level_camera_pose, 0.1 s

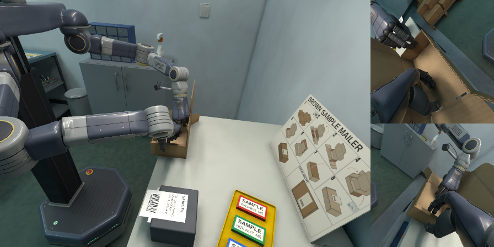R -50 455 522, 2 99 11, 14 -11 98, 26, tips 15 26 124, 24 66 126, 6 68 126, -10 40 66, -21 39 59. L 3 495 705, 17 96 21, 6 -23 97, 37, tips 15 -21 125, 23 -72 125, 6 -75 127, -10 -40 66, -22 -39 60. Base. Camera 1319, 3 56 83, 100 -6 0
R488614381502599511514489598026t500500500i500500500m500500500r500500500l500500500 L501624426517596521506477597037t500500500i500500500m500500500r500500500l500500500 B500500500

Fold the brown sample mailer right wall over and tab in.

R488618381502599512514488598018t500505500i500497499m500497500 L501629428516595526506473596055t500500499i505468499m499498501
